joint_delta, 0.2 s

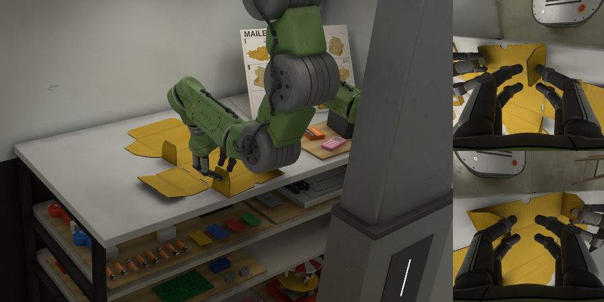R joints -5 -23 29 91 65 -116 -45, 371 -61 60, -1 45 -89, -1 89 45, 28, tips 18 -26 150, 18 18 147, -18 18 147, -18 -23 148. L joints -4 -29 39 84 64 -113 -47, 370 65 59, 0 -45 -89, -1 89 -45, 19, tips 18 18 147, 18 -17 146, -18 -17 146, -18 22 148. Torso joints 816. Base. Camera -706 965 826, 68 -58 -45, -62 -78 8

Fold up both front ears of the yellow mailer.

R482511476486473551476498t500505498i500500500m500500500r500504499 L481513476487476547484499t500500500i500501500m500501500r500497499 B500500500
